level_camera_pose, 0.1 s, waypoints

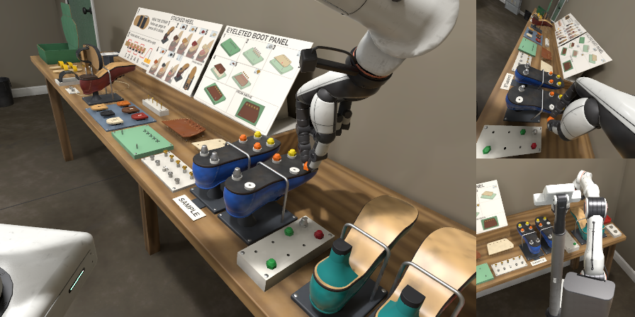R 153 274 524, 1 100 -1, -22 1 97, 0, tips 21 52 176, 23 79 178, 9 62 99, -14 58 88, -30 57 79. Base. Camera 458, 3 48 88, 100 -6 0
R538568381501600499478501597000t500500500i500500500m500500500r500500500l500500500 B500500500

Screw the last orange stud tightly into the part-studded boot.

R537570393499600499449500586000t501507498i501494498l500500501
